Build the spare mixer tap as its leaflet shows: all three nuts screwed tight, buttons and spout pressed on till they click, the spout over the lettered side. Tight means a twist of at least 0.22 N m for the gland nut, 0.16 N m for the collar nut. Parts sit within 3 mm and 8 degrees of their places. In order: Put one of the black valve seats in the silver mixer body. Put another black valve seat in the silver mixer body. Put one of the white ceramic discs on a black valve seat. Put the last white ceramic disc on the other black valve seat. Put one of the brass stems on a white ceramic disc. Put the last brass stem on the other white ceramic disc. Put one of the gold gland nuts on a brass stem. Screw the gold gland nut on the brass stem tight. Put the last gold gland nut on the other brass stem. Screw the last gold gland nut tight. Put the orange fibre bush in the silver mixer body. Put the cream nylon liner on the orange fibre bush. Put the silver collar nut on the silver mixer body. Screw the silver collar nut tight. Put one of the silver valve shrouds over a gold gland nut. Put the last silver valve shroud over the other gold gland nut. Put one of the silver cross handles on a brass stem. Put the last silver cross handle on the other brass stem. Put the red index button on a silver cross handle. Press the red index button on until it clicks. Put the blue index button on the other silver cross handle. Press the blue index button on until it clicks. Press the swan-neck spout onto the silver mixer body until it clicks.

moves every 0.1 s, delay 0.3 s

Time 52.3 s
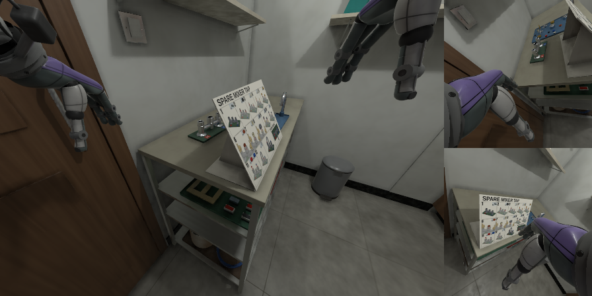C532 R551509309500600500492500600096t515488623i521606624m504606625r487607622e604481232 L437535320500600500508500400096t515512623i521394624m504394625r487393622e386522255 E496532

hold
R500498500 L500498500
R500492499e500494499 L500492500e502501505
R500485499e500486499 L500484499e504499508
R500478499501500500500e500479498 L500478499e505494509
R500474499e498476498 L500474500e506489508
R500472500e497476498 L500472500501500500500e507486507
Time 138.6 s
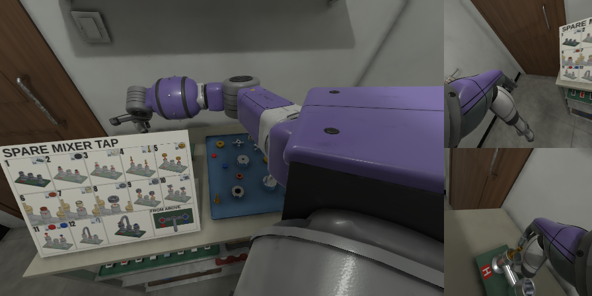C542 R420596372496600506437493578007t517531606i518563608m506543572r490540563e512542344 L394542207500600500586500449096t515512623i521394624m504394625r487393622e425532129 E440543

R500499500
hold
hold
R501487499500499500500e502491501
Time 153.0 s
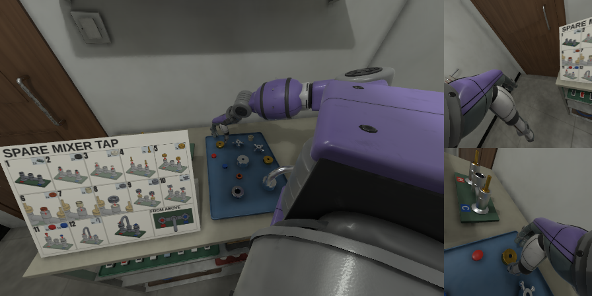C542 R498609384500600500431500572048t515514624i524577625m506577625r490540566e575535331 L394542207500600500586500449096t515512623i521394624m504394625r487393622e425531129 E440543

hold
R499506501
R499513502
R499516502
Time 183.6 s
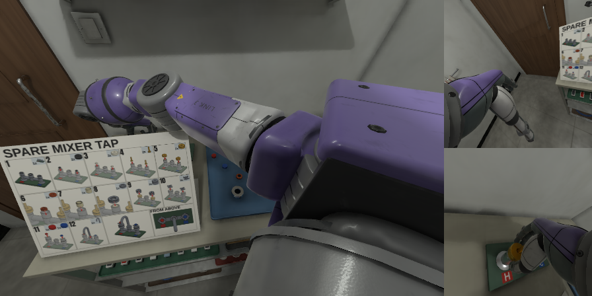C542 R419600371500600500558500581044t514518624i524576625m507576625r490541564e473536323 L394543207500600500586500449096t515512623i521394624m504394625r487393622e425532129 E440543

R500500500500469500500
R501501500500457500500
R501500500500449500500e547482530
R501500500499446500500
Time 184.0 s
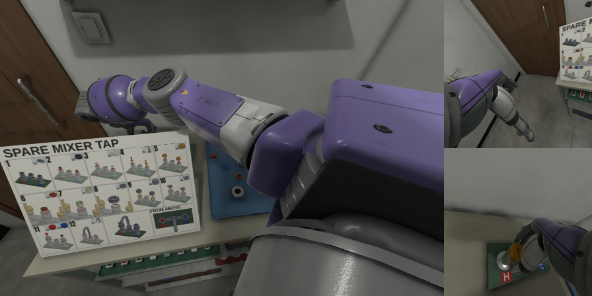C542 R419600371500600500548500588044t514517624i524577625m507577625r490541566e477533326 L394543207500600500586500449096t515512623i521394624m504394625r487393622e425532129 E440543

R501500499499446500500
R501500500499446501500
R500499500499447501500t501503500i499497500m500497500e535500512
R500500501499452501500t501505500i499495500m500495500
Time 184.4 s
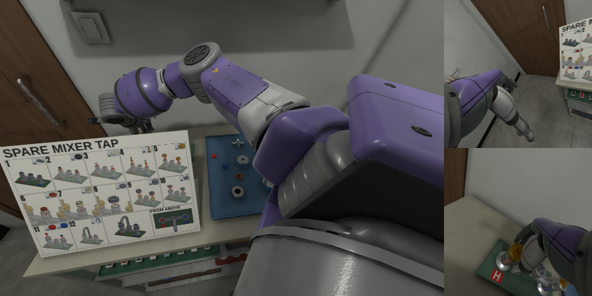C542 R419600371501600500483500599045t514517624i524577625m506577625r490541566e494526338 L394542207500600501586500449096t515512623i521394624m504394625r487393622e425532129 E440543

R499499502500461501500i500495500m500495500
R500500502t500504500i500495500m500495500
R500499501500499501500t500503500i500499500m500500499
R500500500500519501500i500498499m500498499e498502500
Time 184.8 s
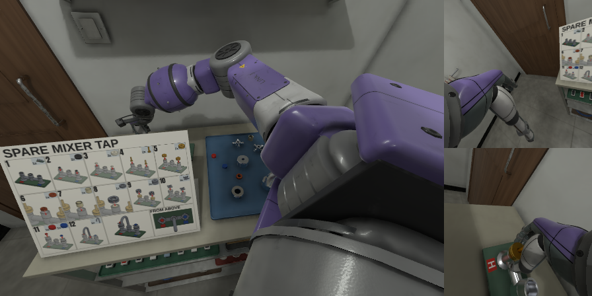C542 R419600370501600499422501562039t515520624i524574625m506574625r490541566e508527343 L394542207500600500586500449096t515512623i521394624m504394625r487393622e425531129 E440543

R500500500500534500500t501511498i499494499m500494498r500500498
R499500500500548500500t502518496i499490498m499491498r500500497
R499499501500556500500t502518495m499490497r500500497e465497488
R499499501501559500500t502519495i499489498m499489497r500500497
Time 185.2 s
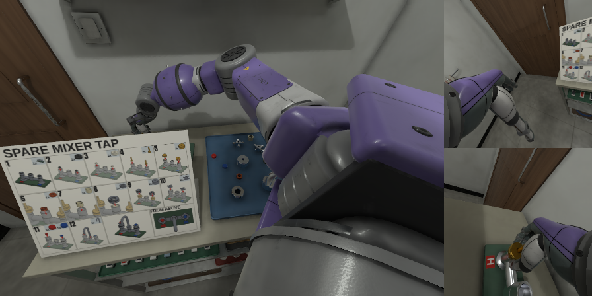C542 R419600371500600500417500555036t515522624i524572625m506572625r490541566e510528344 L394542207500600500586500449096t515512623i521394624m504394625r487393622e425531129 E440542

R500499501501559499500t502515497i499492499m500492498
R500499500501553499500t501505499i499498499m500498499r500500501e451508474
R500499500500543499500t500500499i500501500m500501500
R500499499500523499500t500499500i500502500m500502500
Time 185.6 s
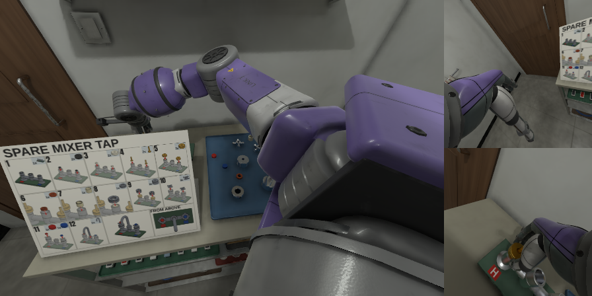C542 R419600371499600499475501597032t515523624i524570625m506571625r490541562e498528340 L394542207500600500586500449096t515512623i521394624m504394625r487393622e425531129 E440543

R500500499500503499500t500499500i500503500m500502500
R501500500501482500500t500498500i500503500m500502500
R501500501500466500500t500497500i500504500m500504500
R501500501500452500500t500497500m500503500r500500501e543488524
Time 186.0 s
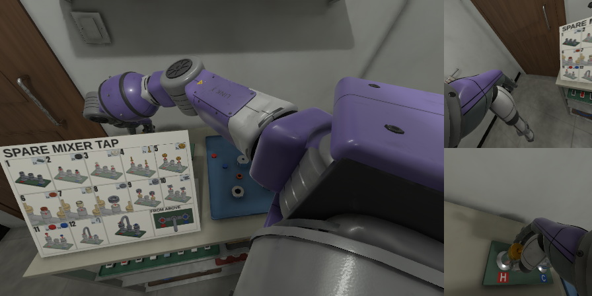C542 R419600371500600499533501594036t515521624i524571625m506573625r490541563e482532331 L394542207500600500586500449096t515512623i521394624m504394625r487393622e425532129 E440543

R500501500500445500500m500501500
R500500499499443500500r500500501
R501500499499443500500t500503500i500497500m500498500r500500502e541500514
R501499500499449501500t500505500i500495500m500495500
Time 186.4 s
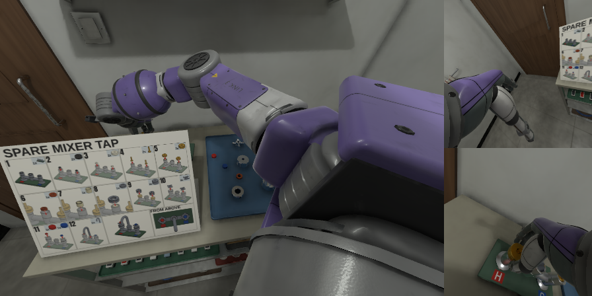C542 R419600371501600500491500600043t515519624i524576625m506577625r490541563e493529337 L394543207500600500586500449096t515512623i521394624m504394625r487393622e425532129 E440543

R500499501500457502500i500495500
R499500501500474502500t500504500i500495500m500495500
R500500501500492501500t501500500i499499500m500499500
R500500500500513500500t501508499i499496499m500497499r500500499
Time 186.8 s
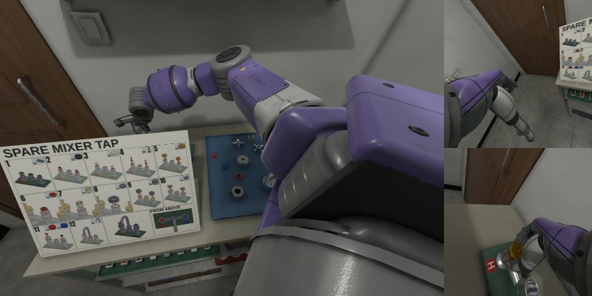C542 R419600370501600500420501560037t515521624i524573626m506573625r490541566e510529344 L394542207500600500586500449096t515512623i521394624m504394625r487393622e425531129 E440543

R500500500500530500500t501516497i499493498m500494498r500500497e492500498
R499500499500544500500t502520495i499490497m500491497
R499500500500553500500t503518495i499490498r500500497
R499500500500559500500t503519495i499488498m500490497r500500497e458500485
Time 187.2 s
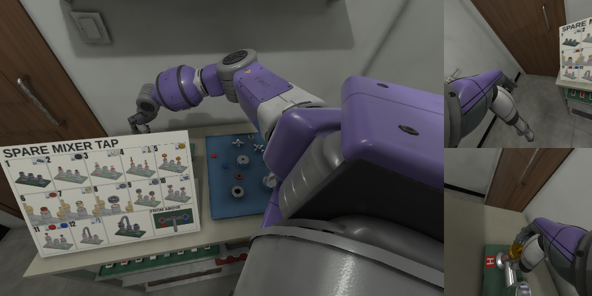C542 R419600371500600500415500552035t515522624i524572626m506571625r490541566e510530344 L394542207500600500586500449096t515512623i521394624m504394625r487393622e425532129 E441543

R499500500501559500500t503517496i499490498m500491498
R499499500501555499500t501508499i499496499m500497499r500501500
R499499500501547499500t500501500i500501500m500501500r500500502
R499500499500531500500t501500500i500502500m500502500e468506480
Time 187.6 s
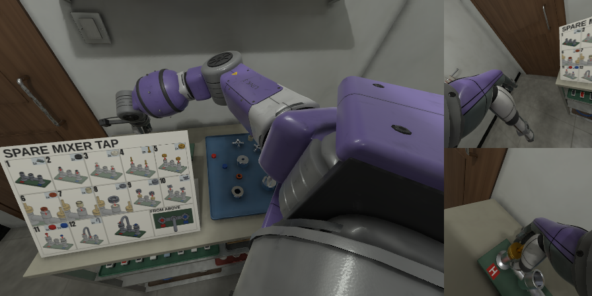C542 R419600371500600499468501595032t514523624i524570625m506570625r490541562e500530341 L394543207500600500586500449096t515512623i521394624m504394625r487393622e425532129 E440543

R499500499500510500500t501500500i500503500m500502500
R500500500500487500500t501499500i500503500m500502500
R501500501500470500500t501497500i500504500m500503500
R501500501500457500500i500502500m500503500
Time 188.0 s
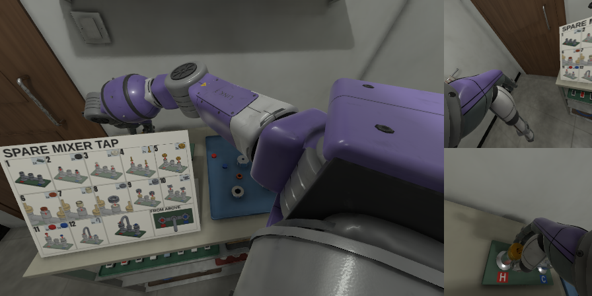C542 R419600371499600499534501594036t513521624i524572625m506572625r490541562e483533331 L394542207500600500586500449096t515512623i521394624m504394625r487393622e425532129 E441543

R501500500500447500500e545492523
R501500499500443500500t501498500i500501500r500500502
R501500499500442500500t501501500i499499500m500499500r500499504
R500500500499447501500t501506500i499495500m500495500e532501509
